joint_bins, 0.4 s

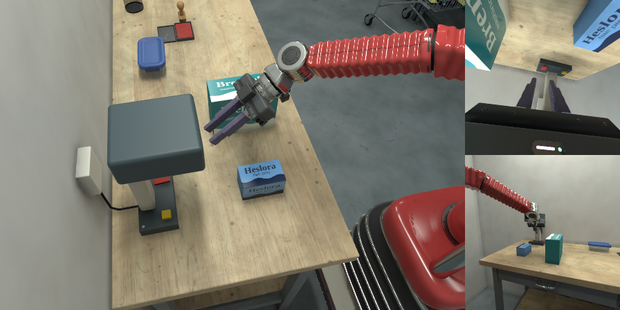R joints -54 26 88 60 41 -84, 338 693 164, -12 78 -61, -99 -15 0, 34. Camera -203 751 837, 56 -12 -82, -20 -98 0

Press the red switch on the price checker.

110 164 99 144 111 120 0
